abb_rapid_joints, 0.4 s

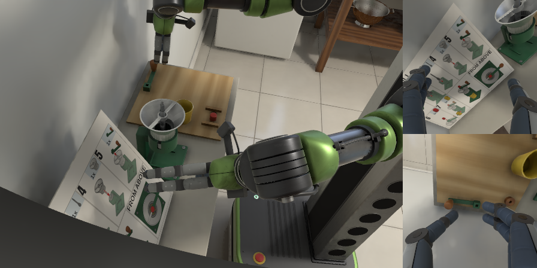R joints -13 12 83 -41 -93 -86, 563 -187 135, 9 1 -100, -14 99 0, 40, tips 0 -29 145, 12 29 147, -12 29 146. L joints 32 -13 119 34 -106 -8, 463 297 228, 79 -19 -58, -58 -52 -62, 126, tips 0 75 145, 12 -74 147, -12 -74 147. Torso joints 781. Base. Camera 444 651 782, -2 -64 -77, -100 -6 7
T_ROB_R: MoveAbsJ [-12.6,12.5,82.5,-40.5,-92.9,-86.1], vmax, fine, tool0;
T_ROB_R: g_MoveTo 40.4;
T_ROB_R: Set_thumb [0.0,-28.5,145.1];
T_ROB_R: Set_index [11.5,29.0,146.6];
T_ROB_R: Set_middle [-11.5,28.9,146.5];
T_ROB_L: MoveAbsJ [32.3,-13.4,118.6,33.6,-106.1,-8.3], vmax, fine, tool0;
T_ROB_L: g_MoveTo 126.1;
T_ROB_L: Set_thumb [0.0,75.2,145.4];
T_ROB_L: Set_index [11.5,-74.1,146.5];
T_ROB_L: Set_middle [-11.5,-74.1,146.5];
Set_torso [781.3];
Set_base [0.0,0.0,0.0];

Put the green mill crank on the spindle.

T_ROB_R: MoveAbsJ [-5.2,15.3,71.2,-40.8,-85.4,-77.8], vmax, fine, tool0;
T_ROB_R: g_MoveTo 42.4;
T_ROB_R: Set_thumb [0.0,-30.5,145.2];
T_ROB_R: Set_index [11.5,28.7,146.8];
T_ROB_R: Set_middle [-11.5,29.4,146.7];
T_ROB_L: MoveAbsJ [32.4,-13.5,118.6,33.6,-106.1,-8.3], vmax, fine, tool0;
